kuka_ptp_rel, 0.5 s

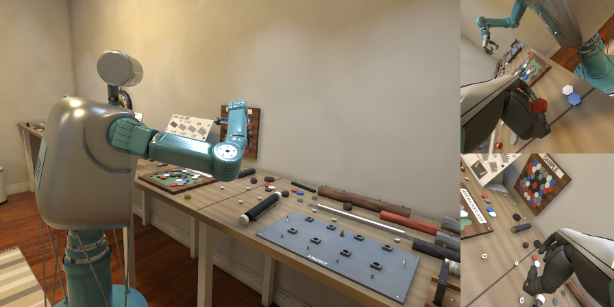R joints 84 50 -46 107 71 -83 19, 582 -221 189, 4 2 -100, 88 48 4, 23, tips 17 21 106, 16 73 107, 6 44 74. L joints 69 107 -67 114 135 -67 -85, 342 410 82, 1 -3 -100, -16 99 -4, 16, tips 17 -25 107, 18 -67 108, 7 -45 62. Torso joints 179. Base. Camera -157 -1073 446, 60 76 -22, 79 -61 5

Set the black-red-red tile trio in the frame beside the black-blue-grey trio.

R: GRIP(23.3)
L: PTP_REL {A1 2.22, A2 -31.36, A3 9.30, A4 8.64, A5 -15.36, A6 -10.96, A7 17.80}
L: GRIP(0.4)
